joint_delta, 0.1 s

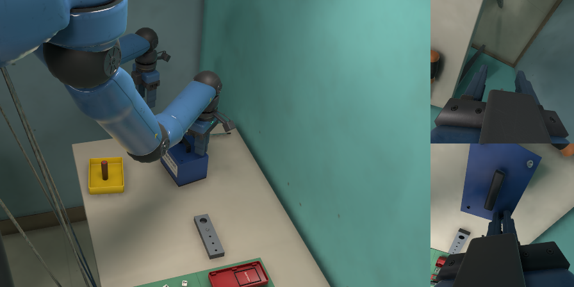R joints -28 26 65 0 -91 -87, 531 23 108, 0 0 -100, 91 41 0, 8. L joints 17 23 63 0 -87 162, 551 361 76, 0 0 -100, 1 100 0, 55. Torso joints 808. Base. Camera -215 -873 1076, 52 58 -63, 79 -61 9

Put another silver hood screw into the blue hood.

R500501499500500500510 B500500500
